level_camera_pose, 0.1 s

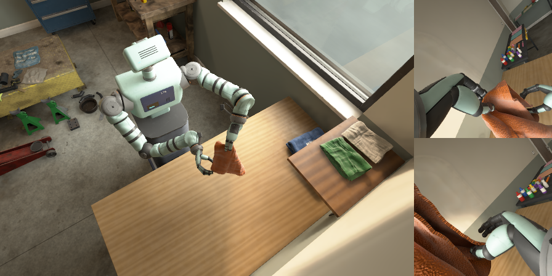R 55 985 380, 88 0 -47, -47 0 -88, 30, tips 13 18 104, 18 61 105, 4 60 105. L 110 829 413, -7 96 -25, 25 26 93, 5, tips 15 -26 105, 18 -51 108, 4 -37 97. Base. Camera 1342, 2 88 48, 100 -3 0
R514746345588500453453500412030t500500500i500500500m500500500 L528707353493596475525526593005t500500500i500500500m500500500 B500500500

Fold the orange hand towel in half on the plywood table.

Rt499499500m500499500 L528707353493597475525526593002t498497499i500497500m500501500
